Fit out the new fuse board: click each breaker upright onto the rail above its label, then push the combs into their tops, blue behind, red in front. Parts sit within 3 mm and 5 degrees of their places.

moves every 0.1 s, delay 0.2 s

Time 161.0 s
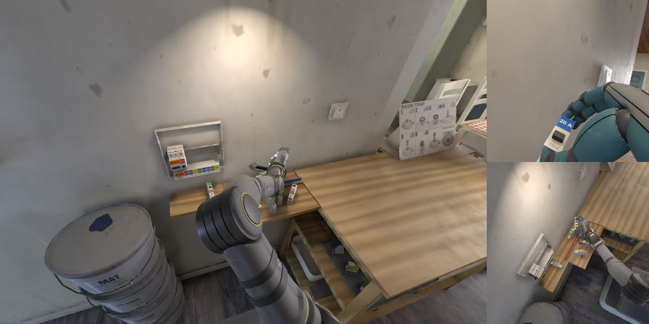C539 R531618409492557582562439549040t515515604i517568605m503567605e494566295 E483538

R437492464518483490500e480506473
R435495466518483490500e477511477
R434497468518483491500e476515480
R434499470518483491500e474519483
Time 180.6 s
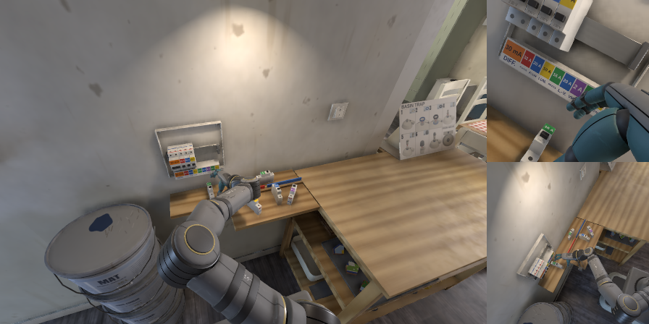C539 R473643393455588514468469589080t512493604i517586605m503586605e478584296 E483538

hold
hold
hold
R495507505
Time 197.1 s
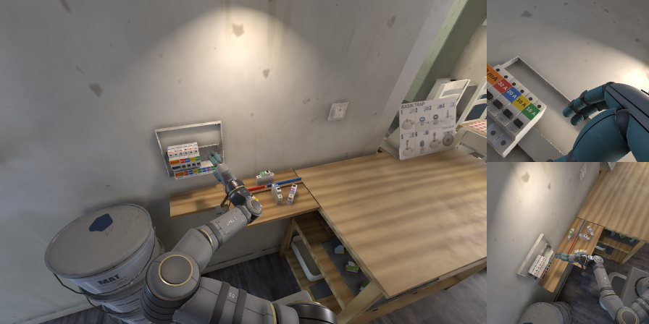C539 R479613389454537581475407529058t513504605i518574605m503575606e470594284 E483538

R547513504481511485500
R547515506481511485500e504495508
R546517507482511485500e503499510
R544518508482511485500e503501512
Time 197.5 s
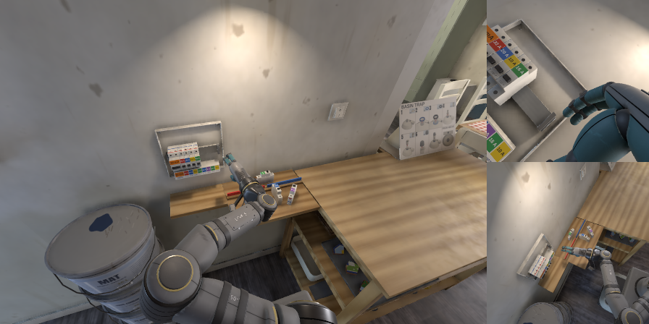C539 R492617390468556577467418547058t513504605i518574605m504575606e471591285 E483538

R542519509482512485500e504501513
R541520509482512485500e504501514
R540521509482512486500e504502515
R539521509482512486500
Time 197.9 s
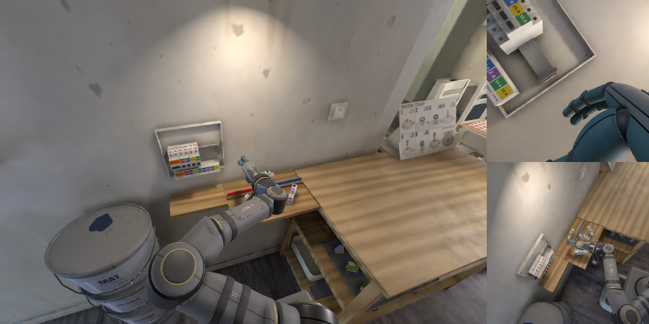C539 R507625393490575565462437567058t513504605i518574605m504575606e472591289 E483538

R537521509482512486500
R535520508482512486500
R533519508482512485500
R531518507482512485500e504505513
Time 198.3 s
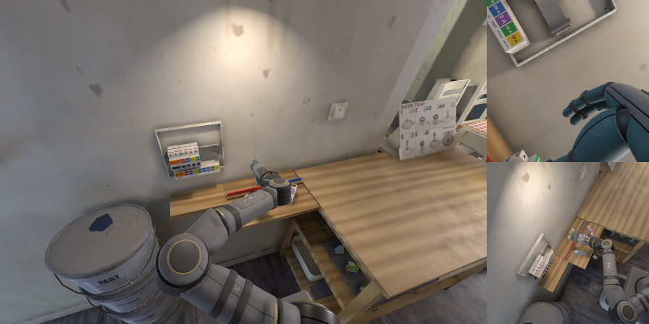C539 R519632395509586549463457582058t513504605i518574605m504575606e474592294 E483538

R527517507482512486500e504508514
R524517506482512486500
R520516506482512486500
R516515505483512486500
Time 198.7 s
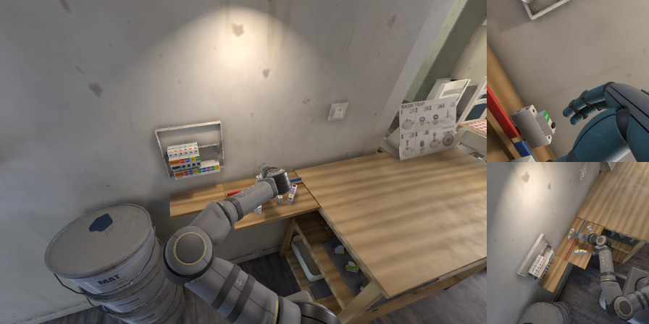C539 R527637396525591532468476592058t513504605i518574605m504575606e475593298 E483538

R510510504488509490500
R506506502493505494500
hold
hold
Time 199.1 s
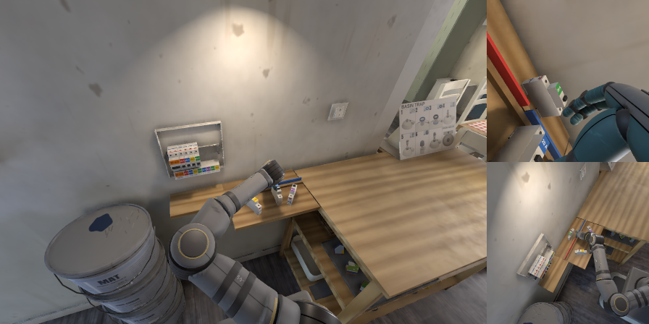C539 R531641396539591515477494597058t513504605i518574605m504575606e476596301 E483538

hold
hold
R505510502
R509520504
R512527505500500499500
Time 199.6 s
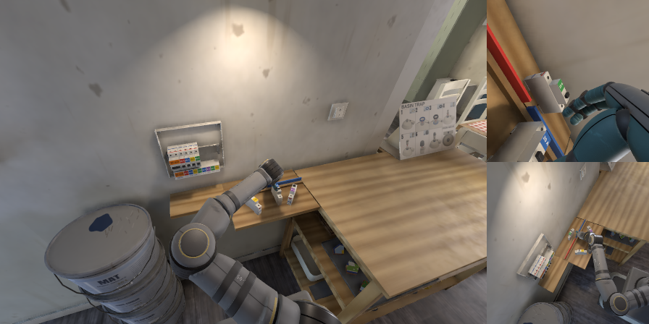C539 R531641397539591515477495597058t513504605i518574605m504575606e476596302 E483538

R513528505t500502500i500498500m500498500
R511524504t500503500m500499499e503512510
R509518503t500508500i500495500m500497499
Rt499500500i500500499m500499500
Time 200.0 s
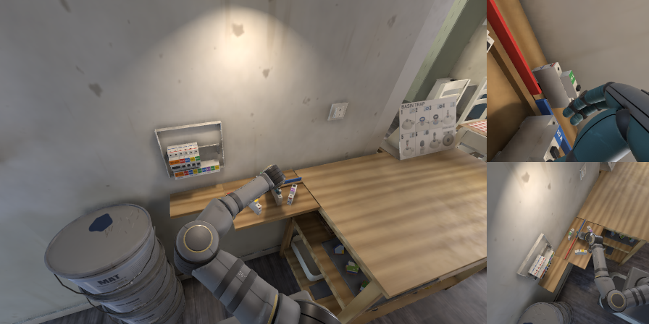C539 R535649398540590515477495597055t513505605i518573605m504573606e477599305 E483538

Rt500505500i500496500m500497500
Rt500498500i500501500m499500500
Rt500501500i500497500m500498500
Rt500504500i500495500m500495500
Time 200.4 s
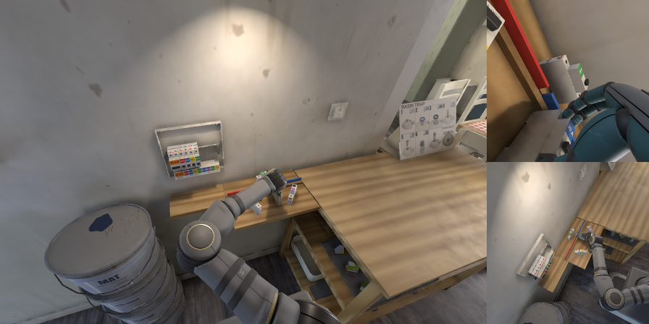C539 R536652398540590515477495597049t513509605i518570605m503571605e477601306 E483538

hold
Ri500495500m500495500
Rt500500499i500501500m500495500
Rt500502500i500499500m500499500
Rt501508499i500495499m500499499
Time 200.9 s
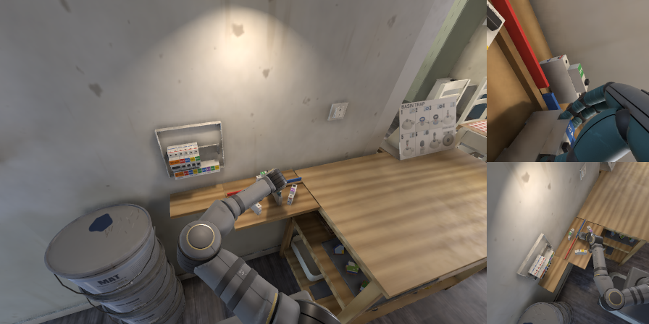C539 R536652398540590515477495597043t513510604i518566605m503566605e477601306 E483538

Rt501514498i500492499m500498499
R500499500501500501500t501514498i500492499m500496499
R500493499508498501500t501514498i500491499m500494499
R499486497515496502500i499490499
R497481495522494502500e487509483
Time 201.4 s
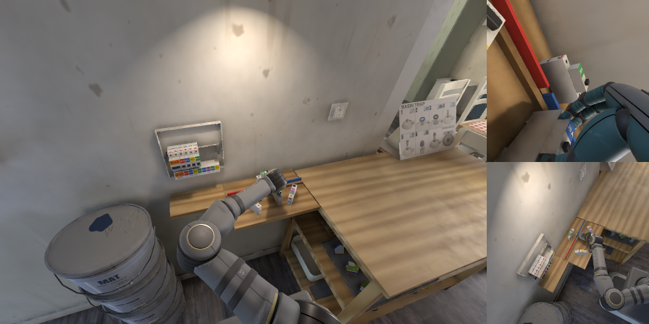C539 R536652398540590516476493597040t513512604i518565605m503566605e477601306 E483538

R495479493525493503500t500514498e485516481
R492480492526493503500e484525480
R490481492525493503500
R492485494519495502500
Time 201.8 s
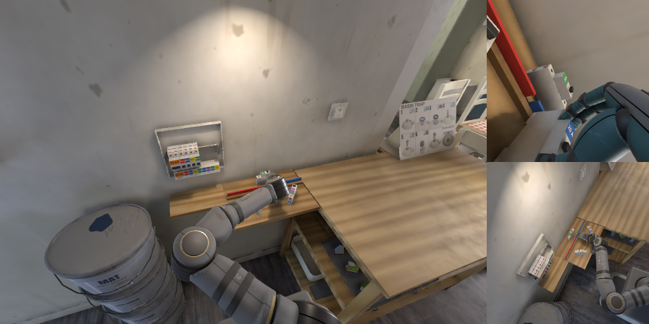C539 R535647397536586536471473592040t513512604i517565605m503565605e473604301 E483538

hold
hold
hold
hold
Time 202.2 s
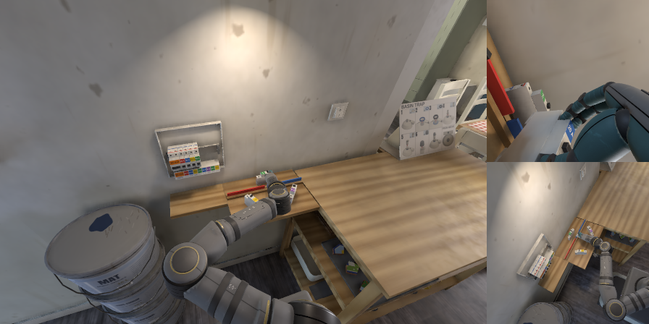C539 R532642396532578554467455583040t513512604i517565605m503565605e471609297 E483538

hold
R497497498504499501500
R494495496508497502500
R491493495512496502500
R489491494514496502500
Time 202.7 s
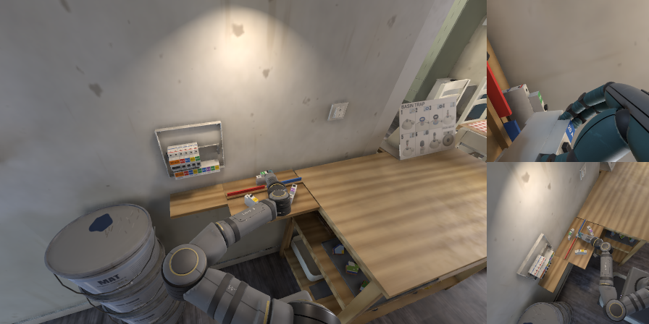C539 R531642396531576557467452581040t513512604i517565605m503565605e470610296 E483538

R483489492517495504500
R477487489520494505500e491527474
R469484486523493506500
R463482484525493506500
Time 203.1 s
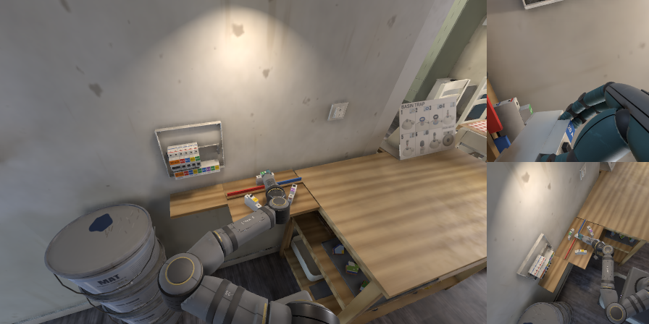C539 R526638394525566570465438571040t513512604i517565605m503565605e468616291 E483538

R457480482526493507500
R452479481526494509500
R445477480525494510500
R440476480525495511500e503522444
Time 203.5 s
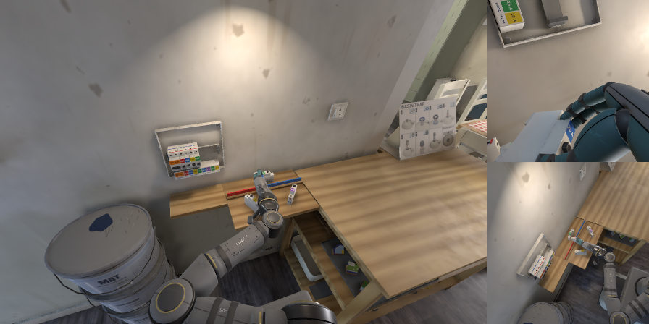C539 R515633390516549585465422552040t513512604i517565605m503565605e466624278 E483538

R436475480524496512500e506519446
R434475481523498513500e505504454
R436476484520500514500e504495464
R440477487518502515500e502488475
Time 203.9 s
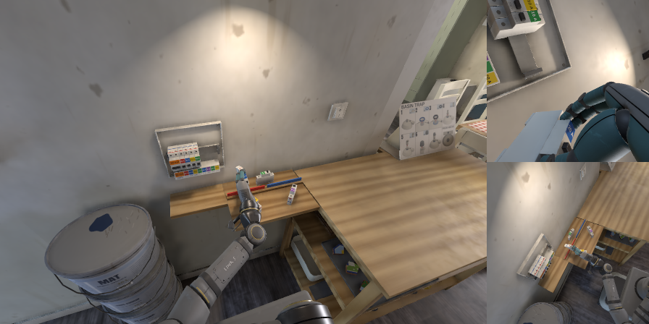C539 R496625384507526596472408527040t512512604i517565605m503565605e467629262 E483538

R446479491517503515500
R453481495516505515500
R462484501515507514500
R471488505513508513500
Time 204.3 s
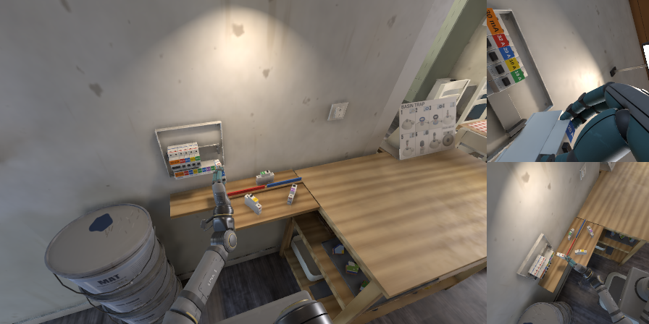C539 R475617380506506600489401507040t512512604i517565605m503565605e467625256 E483538

R483492506510507510500
hold
hold
hold
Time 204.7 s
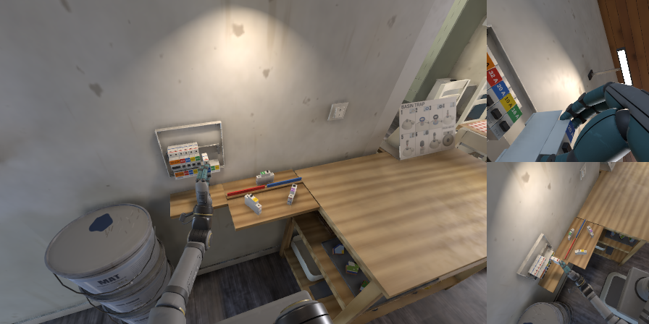C539 R468613381514495599501400495040t512512604i517565605m503565605e466622260 E483538

hold
hold
R497499513500499499500
R493499525500498497500
R489499534e499509530
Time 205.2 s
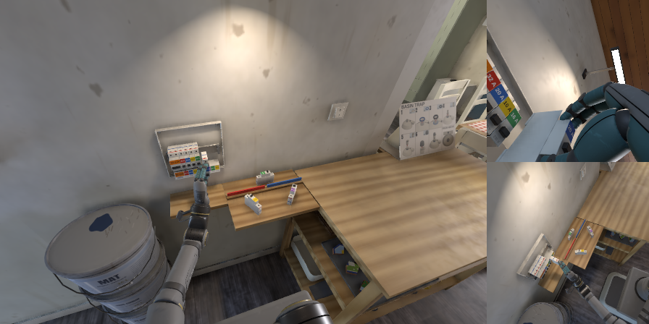C539 R468613381514494599502400494040t512512604i517565605m503565605e466622261 E483538

R488499537500498498500
R488499533
R490499528
R492499522499499501500
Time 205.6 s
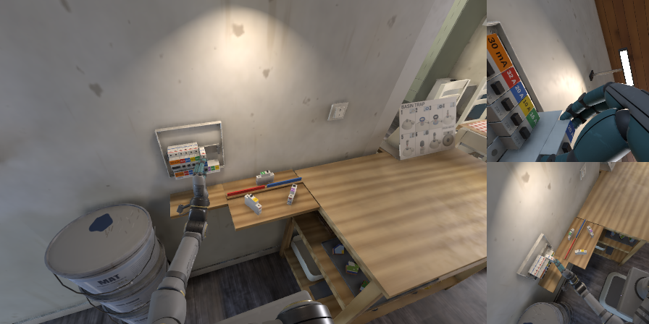C539 R464613391513494599499400494040t512512604i517565605m503565605e465624271 E483538

R493499517499500502500
R495499515497500504500
R495499513496500505500
R497500514
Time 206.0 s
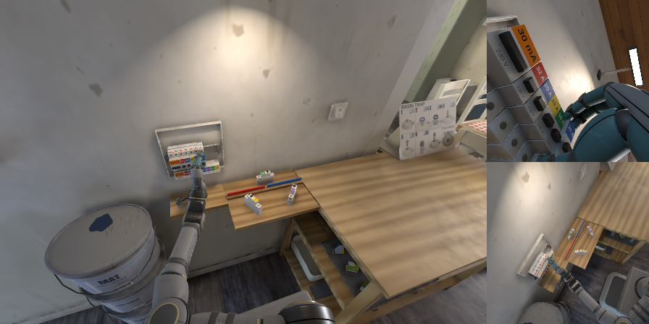C539 R461613397512495599500400495040t511512604i517564605m503565605e466623277 E483538

R497501515497499503500
R498502514500499502500
R498503514502500502500
R500503510502500500500
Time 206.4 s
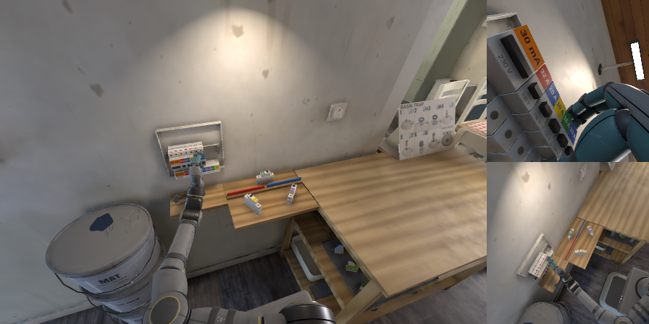C538 R460612400512497599505400496040t507511604i516563605m503564605e465621280 E483538

R502502506501500497500
R504502501500500495500
R506501496500500494500
R505501496500500495500
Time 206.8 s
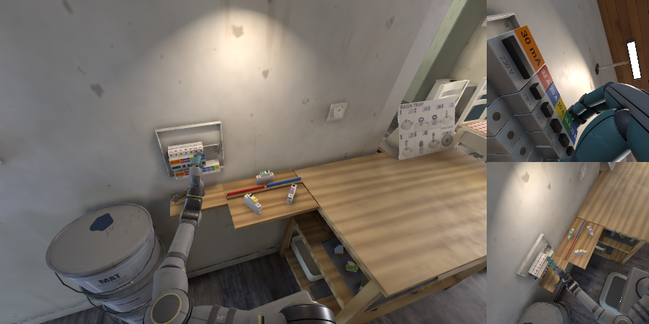C538 R461613399512495599505400494040t507511604i516563605m503565605e465622279 E483538

R504500496
hold
Rt500514498i500490498
hold
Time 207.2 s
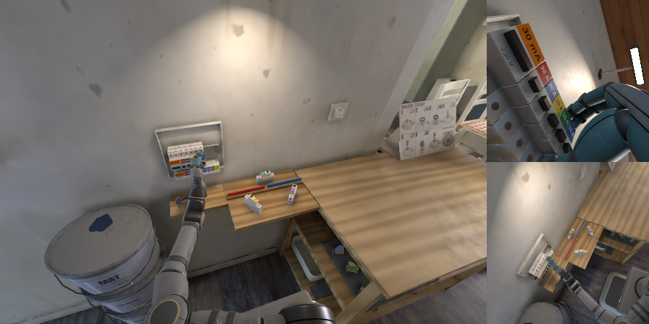C539 R462613397512495599499400495040t512512604i517565605m504565605e466623276 E483538

hold
R502500499t499507499i500495499m500497499
Rt501500500i500500501m500499500
R502500498t500499500i500501500m500501500
R503499495499501500500t500498500i500501500m500502500e500503492
R507497488494503501500t500498500i500502500m500502500e498493481
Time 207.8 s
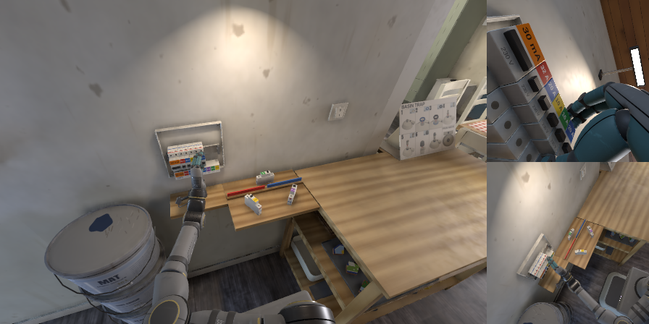C539 R462613397512495599499400495042t512511604i517566606m504566605e466623276 E483538

R513495482488506503500t500497500i500503500m500503500e497479469
R522494479482508504500t500494500i500508500m500507500e497464464
R530494481478510505500t501495500
R539495487476510504500
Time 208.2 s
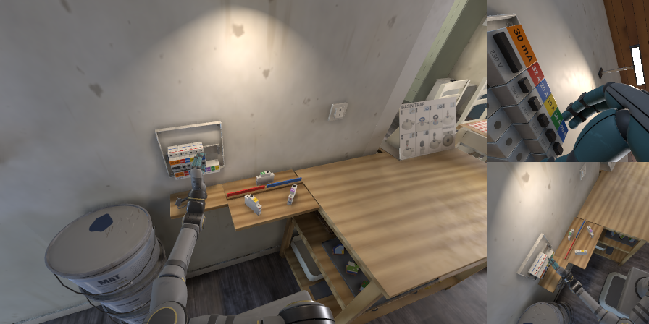C539 R464612394515501599500400501048t512508604i518569606m504569605e465619269 E483538

R547498493475510505500
R554502499475510505500
R559506504475510505500e508459501
R563510509474510504500e507466509
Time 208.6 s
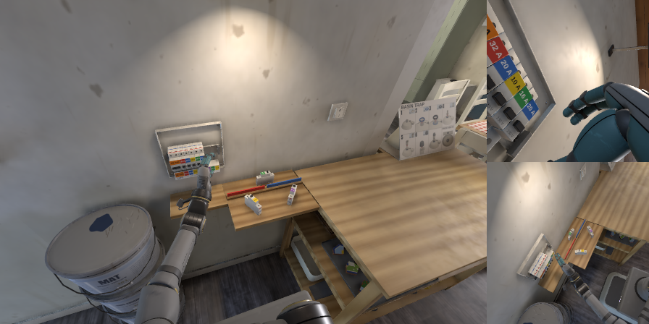C539 R476612390525526593506403525058t513504604i518575606m504574605e466604262 E483538

R566514513474510504500
R569518516474509504500
R569521517474509503500
R569523517474509503500
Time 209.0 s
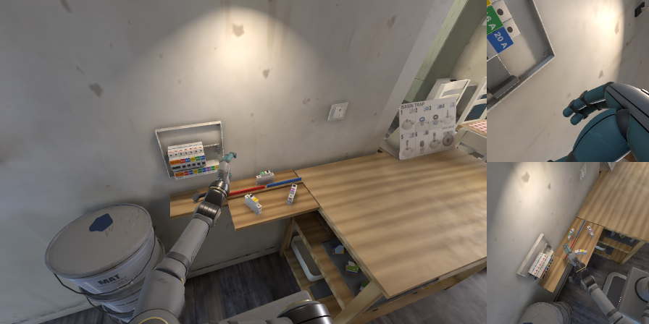C539 R497616392533554578515416552058t513504604i518575606m504574605e468594267 E483538

R568525517474509503500
R565526517474508503500
R562526516474508502500
R557524515475508502500
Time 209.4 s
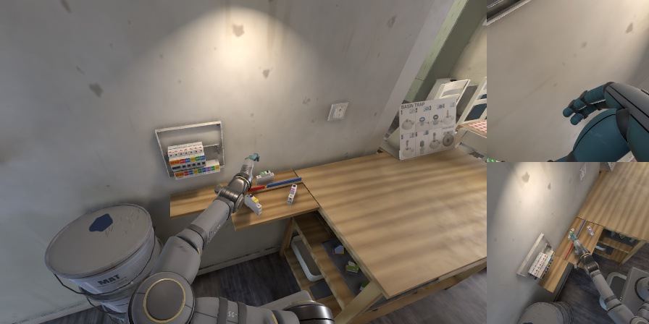C539 R518625397537574556523434571058t513504604i518575606m504575605e472585280 E483538

R553523513474508501500
R547522511474508501500
R543520509474507501500
R537519507474508501500
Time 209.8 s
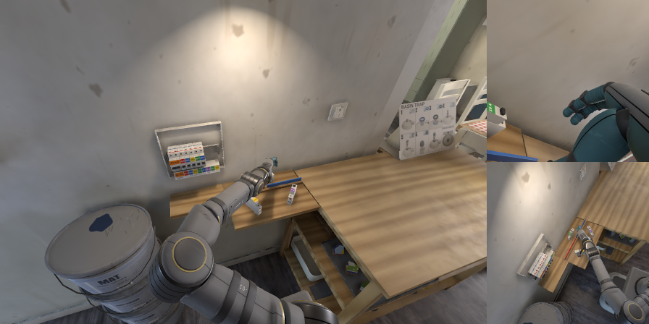C539 R535633400540586531531456584058t513504604i518575606m504575605e476587294 E483538

R531517505474508501500
R525516503474508500500
R519514501476508500500
R512511500482506500500
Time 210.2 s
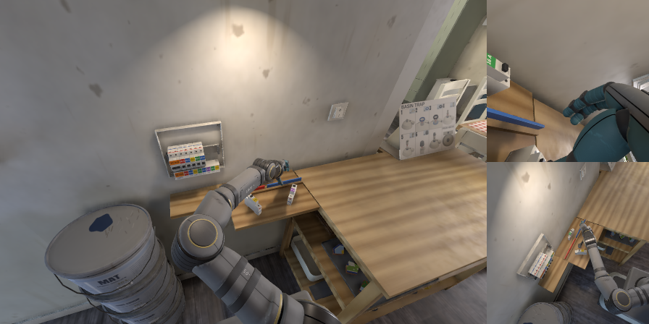C539 R544638401540591506537477590058t513504604i518575606m504575605e481592307 E483538

R507506499
hold
hold
hold
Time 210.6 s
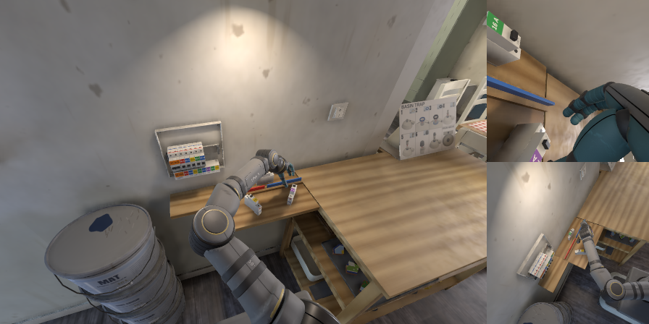C539 R548641401540591487543494590058t513504604i518575606m504575605e484595313 E483538

hold
R504510500
R509519498
R512527497
R513528496t500503500i500499500m500498500
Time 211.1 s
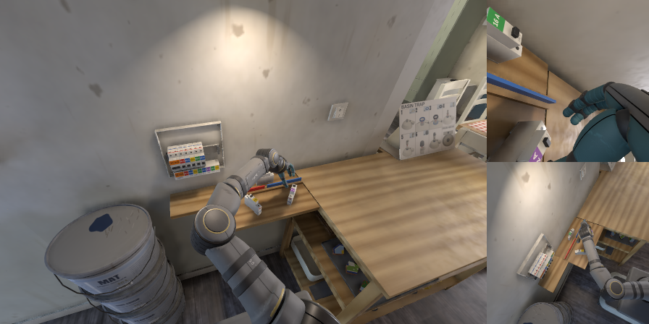C539 R548642401540591486543495590058t513504604i518575606m504575605e485596313 E483538

R511524497t500504500i500500499m500499500
R509518497t500508500i500497500m500498500
R506511498t500501500i500498500
hold
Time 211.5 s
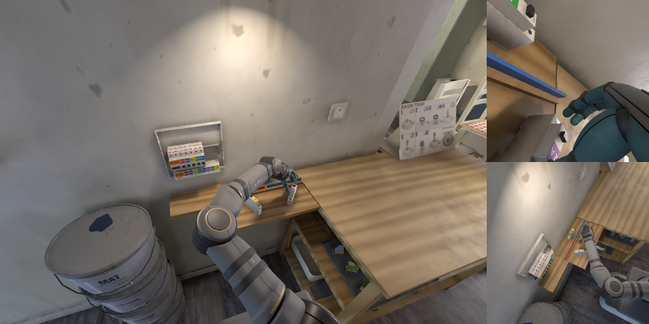C539 R552651399540591486543495590053t513508604i518574605m504573605e485597314 E483538

R501502500t500497500
Rt500503500i500498500m500497500
Rt500505500i500495500m500495500
Rm500495500
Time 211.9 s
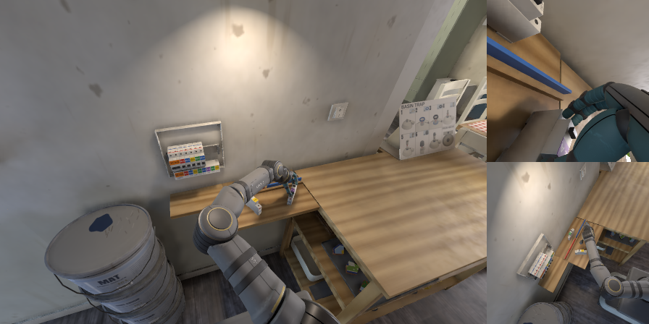C539 R553652399540591486543495590050t512509604i518571605m504571605e485597315 E483538

Rt501504500i500495500m500495500
Rt501504500i500495500m500500499
Rt501504500i501500500
Rt501502500i500499500m500498500
Rt501507499i500495499m500496500
Rt501512499i499490499m500494500
